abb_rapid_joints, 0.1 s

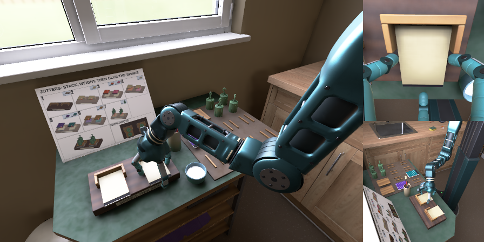R joints -48 3 99 22 -69 145, 305 305 50, 0 0 -100, -16 -99 0, 94, tips 0 -56 153, 48 28 153, -47 27 152. Torso joints 762. Base. Camera -103 266 551, 80 -10 -59, -14 -99 -2
MoveAbsJ [-47.7,3.3,99.4,22.2,-69.1,145.1], vmax, fine, tool0;
g_MoveTo 94.0;
Set_thumb [0.0,-56.1,152.8];
Set_index [47.9,27.7,152.8];
Set_middle [-47.0,27.2,152.4];
Set_torso [761.5];
Set_base [0.0,0.0,0.0];

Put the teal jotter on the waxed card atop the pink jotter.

MoveAbsJ [-47.7,3.2,102.3,21.8,-71.6,146.3], vmax, fine, tool0;
g_MoveTo 94.2;
Set_thumb [0.0,-56.6,152.8];
Set_index [47.8,27.4,152.8];
Set_middle [-47.2,27.4,152.4];
